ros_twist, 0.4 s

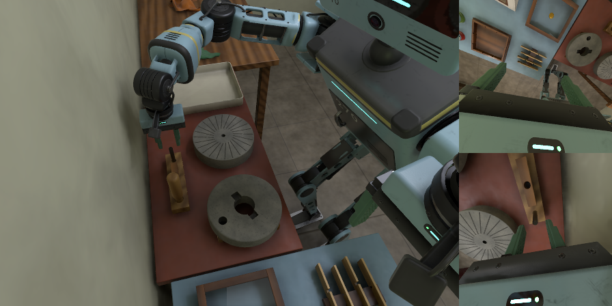R 619 -199 114, 1 0 -100, 98 -21 1, 41. L 473 350 426, 0 0 -100, 0 -100 0, 110. Base. Camera 679 363 751, -25 -56 -79, -91 42 -1

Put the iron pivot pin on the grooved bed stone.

right_twist: {linear: {x: -0.002, y: -0.001, z: -0.093}, angular: {x: 0.00, y: 0.00, z: 0.00}}
right_gripper: {position: 0.031}
left_twist: {linear: {x: 0.000, y: 0.000, z: 0.000}, angular: {x: 0.00, y: 0.00, z: 0.00}}
left_gripper: {position: 0.110}
cmd_vel: {linear: {x: 0.000, y: 0.000}, angular: {z: 0.000}}
